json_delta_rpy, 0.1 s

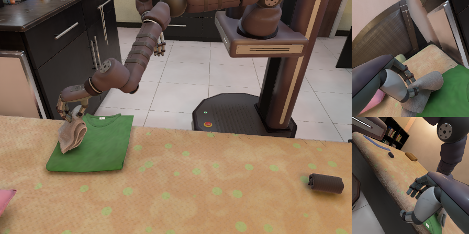R 480 88 220, -9 28 -96, -31 90 30, 45, tips 15 12 140, 21 72 141, 4 72 140, -12 73 136, -27 75 121. L 786 461 137, 32 0 -95, -95 0 -32, 5, tips 18 -29 140, 21 -50 142, 4 -48 140, -12 -42 136, -27 -44 121. Camera 434 1229 690, -2 -80 -59, -100 3 0

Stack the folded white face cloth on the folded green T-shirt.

{"left": {"position": {"x": -11.8, "y": -0.2, "z": -10.0}, "rotation": {"roll": 0.1, "pitch": 1.1, "yaw": 0.0}, "grip": 0.00}}
